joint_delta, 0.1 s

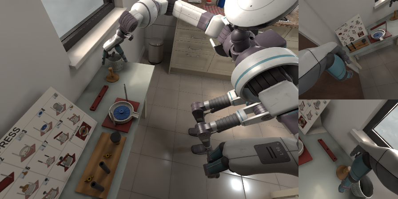R joints 135 45 -93 105 68 -68 52, 814 -118 178, -1 -1 -100, 98 22 -1, 86, tips 21 -14 152, 21 130 153, 8 54 92. L joints -19 67 102 131 97 -97 18, 385 543 331, 0 0 -100, -100 0 0, 28, tips 21 -34 153, 30 -82 155, 6 -82 154. Torso joints 286. Base. Camera 587 640 715, -1 -64 -77, -100 -2 2

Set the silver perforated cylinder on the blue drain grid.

R495547502478546552381499t500500500i500500500m500500499 L503503502498501496501499t500499500i500500500m500501500 T497 B500500500
